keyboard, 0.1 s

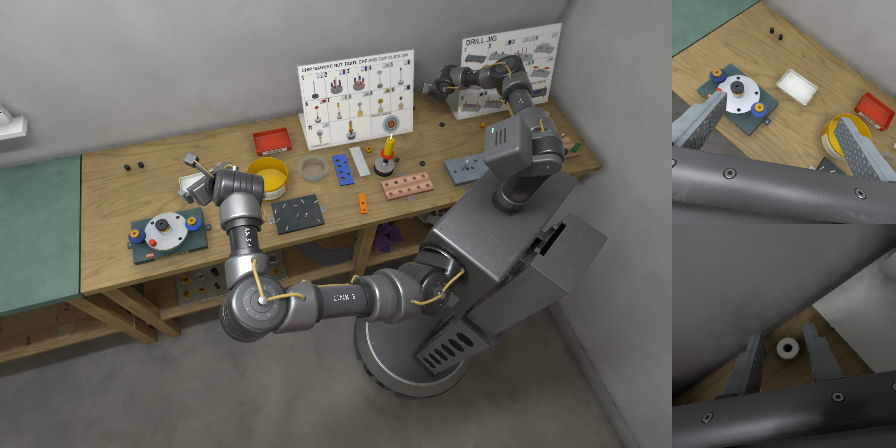R 476 1209 1344, 12 64 76, 99 0 -16, 39. L -307 834 570, -56 65 52, 69 0 72, 108. Base. Camera 1244, 4 88 48, 100 -4 0

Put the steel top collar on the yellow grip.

R> f4 x6
